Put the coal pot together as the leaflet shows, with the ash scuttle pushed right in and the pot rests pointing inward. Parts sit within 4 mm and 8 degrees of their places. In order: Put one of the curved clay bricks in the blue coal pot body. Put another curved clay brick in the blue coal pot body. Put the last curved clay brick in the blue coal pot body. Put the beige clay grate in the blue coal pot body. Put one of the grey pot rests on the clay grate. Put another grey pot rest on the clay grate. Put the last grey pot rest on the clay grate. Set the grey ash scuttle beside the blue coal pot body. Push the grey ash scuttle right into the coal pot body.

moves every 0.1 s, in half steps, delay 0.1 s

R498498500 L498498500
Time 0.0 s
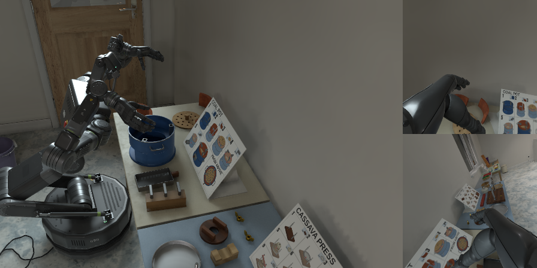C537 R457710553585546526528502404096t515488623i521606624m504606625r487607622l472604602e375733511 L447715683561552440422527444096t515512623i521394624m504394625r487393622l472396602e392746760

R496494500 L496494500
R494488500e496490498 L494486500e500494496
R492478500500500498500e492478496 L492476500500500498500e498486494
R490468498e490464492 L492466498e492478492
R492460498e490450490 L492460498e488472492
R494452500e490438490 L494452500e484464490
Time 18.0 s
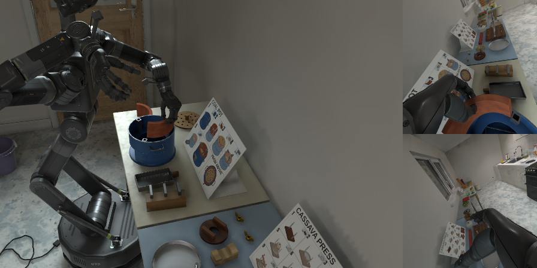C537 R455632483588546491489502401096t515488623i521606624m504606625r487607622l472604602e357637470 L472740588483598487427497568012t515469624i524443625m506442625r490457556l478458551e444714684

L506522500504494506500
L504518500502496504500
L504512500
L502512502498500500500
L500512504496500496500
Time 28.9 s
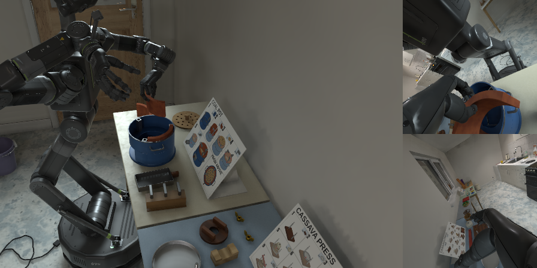C537 R455632484588546491489502401096t515488623i521606624m504606625r487607622l472604602e357638470 L443734623508598480585504552012t515468624i523442625m506442625r490457556l478458551e432705708

L426484404504532494500e576522404
L436480403502526494500
L452494417502520494500
L463514437502514492500
L479532468
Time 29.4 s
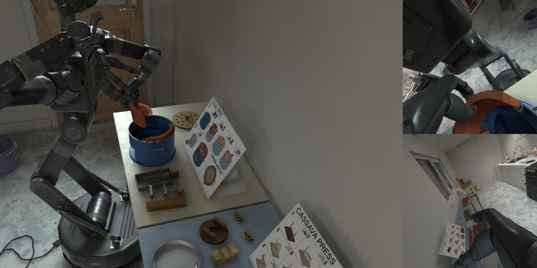C537 R455632483588546491489502401096t515488623i521606624m504606625r487607622l472604602e357637470 L428733601509598482595497531012t515468624i523442625m506442625r490457556l478458551e447709685

L488534488500502496500
L496524500
L500508502
hold
L502496502500500498500
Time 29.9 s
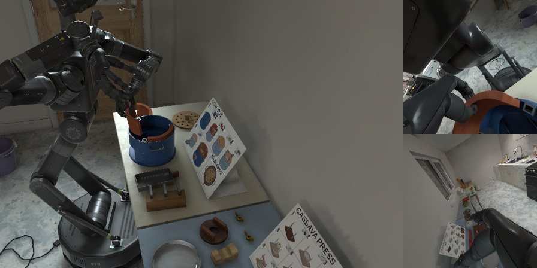C537 R455632484588546491489502401096t515488623i521606624m504606625r487607622l472604602e357637470 L425739598511598482595494529012t515468624i523442625m506442625r490457556l478458551e446712684

hold
hold
L500508502502502496500
L500520500504504494500
L500524498504504496500
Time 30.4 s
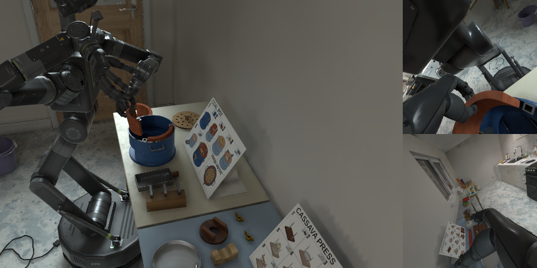C537 R455632483589546491489502401096t515488623i521606624m504606625r487607622l472604602e357637470 L425741598513598483596492528012t515468624i523442625m506442625r490457556l478458551e446713683

L500518498t499477491m500507497
L500514500
L502514502500500504500
L508518506498500510500
L514522506496500516500
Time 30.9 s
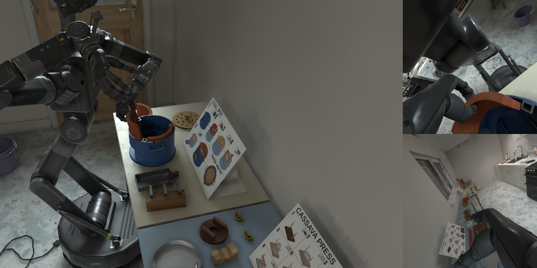C537 R455632483589546491489502401096t515488623i521606624m504606625r487607622l472604602e357637470 L426746598512598484596493527012t514468624i523442625m506442625r490457556l478458551e445715683

L516528508494500518500
L518534506494500518500
L514540506496500514500
L508540504498502508500
L504538502
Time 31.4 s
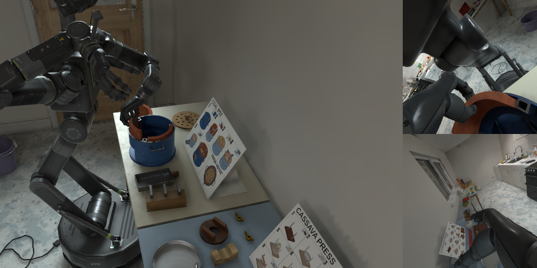C537 R455632483588546491489502401096t515488623i521606624m504606625r487607622l472604602e357637470 L428754599499598480596507527012t514468624i523442625m506442625r490457556l478458551e440719686

L502532502
L502520502500500500500
L500506502t501477491
hold
hold
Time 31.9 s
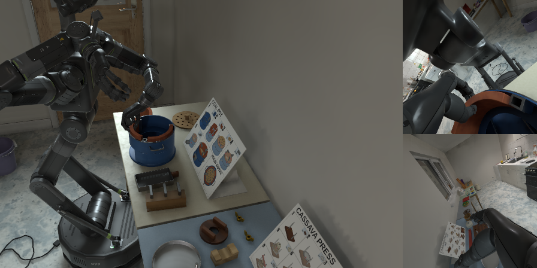C537 R455632483589546491489502401096t515488623i521606624m504606625r487607622l472604602e357638470 L428760599498598480596508527012t515468624i523442625m506442625r490457556l478458551e438721686

L502502502t500488496i499505498m500504498
Lt499500500i500500501m500501500
Lt500501500i500499500m500499500
Lt500501500i500498500m500498500
Lt500500499i500497500m500497500
Lt500501499i500496500m500497500
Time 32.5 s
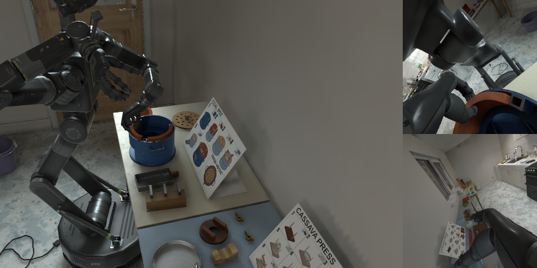C537 R454632483589546491489502401096t515488623i521606624m504606625r487607622l472604602e357638470 L429760599498598480596508527016t515471624i523442625m507440625r490457556l478458551e439721686

Lt500503499i500494500m500496500
Lt500503500i500494501
L500500502t500501500i500494501m500497500r500501501l500500501
Li500498500m500498500r500502504l500501504
Lt500498501l501503504
